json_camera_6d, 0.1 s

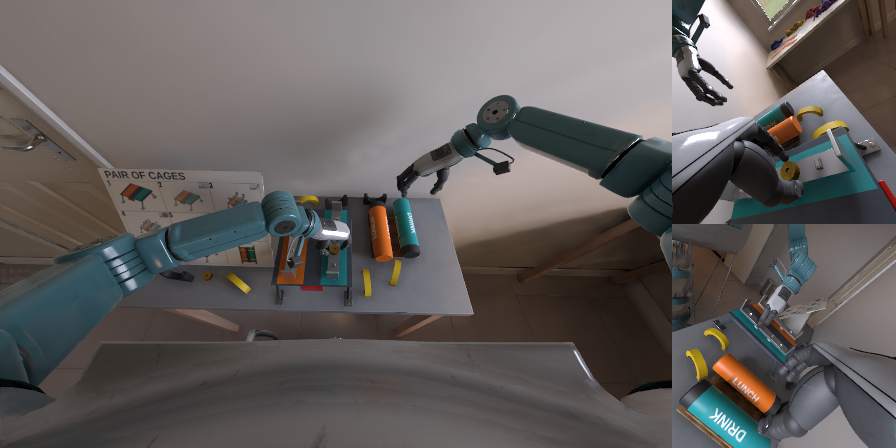R 222 -89 599, 0 54 84, -100 1 0, 64, tips 15 7 124, 24 86 125, 7 86 125. L -4 69 610, 0 54 84, -94 28 -18, 20, tips 15 -22 124, 15 -71 125, 7 -43 74. Base. Head 0 57. Camera 1449, 0 -54 -84
{"right": {"position": [0.222, -0.089, 0.599], "rotation": [0.007, 0.841, -0.541, -1.000, 0.008, -0.001], "gripper": 0.064, "thumb": [0.015, 0.007, 0.124], "index": [0.024, 0.086, 0.125], "middle": [0.007, 0.086, 0.125]}, "left": {"position": [-0.004, 0.069, 0.610], "rotation": [0.331, 0.792, -0.513, -0.944, 0.276, -0.182], "gripper": 0.020, "thumb": [0.015, -0.022, 0.124], "index": [0.015, -0.071, 0.125], "middle": [0.007, -0.043, 0.074]}, "base": [0.000, 0.000, 0.000], "head": [0.002, 1.000]}

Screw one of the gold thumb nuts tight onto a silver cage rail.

{"right": {"position": [0.222, -0.089, 0.599], "rotation": [0.007, 0.841, -0.541, -1.000, 0.008, 0.000], "gripper": 0.063, "thumb": [0.015, 0.007, 0.124], "index": [0.024, 0.086, 0.125], "middle": [0.007, 0.086, 0.125]}, "left": {"position": [-0.004, 0.068, 0.611], "rotation": [0.667, 0.629, -0.400, -0.745, 0.561, -0.360], "gripper": 0.020, "thumb": [0.015, -0.023, 0.124], "index": [0.015, -0.070, 0.125], "middle": [0.007, -0.043, 0.075]}, "base": [0.000, 0.000, 0.000], "head": [0.001, 0.999]}
